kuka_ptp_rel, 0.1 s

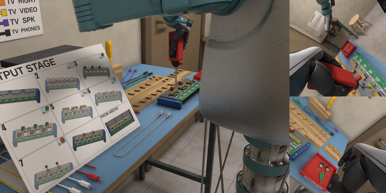R joints 67 77 -75 109 69 -44 17, 482 -355 156, 0 0 -100, 94 35 0, 14, tips 17 27 106, 17 68 107, 6 43 74. L joints 82 28 -85 119 52 -59 25, 422 -29 212, 20 -3 -98, -37 92 -10, 35, tips 7 -13 124, 22 -62 126, 4 -64 127. Torso joints 343. Base. Camera -370 697 453, 75 -54 -37, -59 -81 -1

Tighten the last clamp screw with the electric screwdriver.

R: PTP_REL {A1 0.01, A2 -0.01, A3 0.01, A4 0.05, A5 -0.06, A6 -0.04, A7 0.07}
R: GRIP(13.7)
L: PTP_REL {A1 -0.03, A2 0.05, A3 0.02, A4 0.04, A5 0.00, A6 0.01, A7 -0.02}
L: GRIP(19.4)
